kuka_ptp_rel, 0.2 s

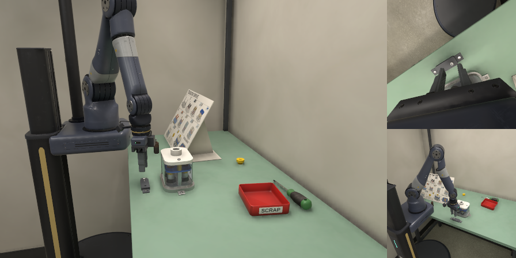R joints 61 41 117 0 21 134, 211 -275 887, 1 -1 -100, 27 96 -1, 31. Torso joints 586. Base. Camera 174 -1201 1276, 23 94 -27, 97 -23 0

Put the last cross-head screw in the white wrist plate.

PTP_REL {A1 0.07, A2 0.37, A3 -0.05, A4 0.55, A5 -0.21, A6 -1.01}
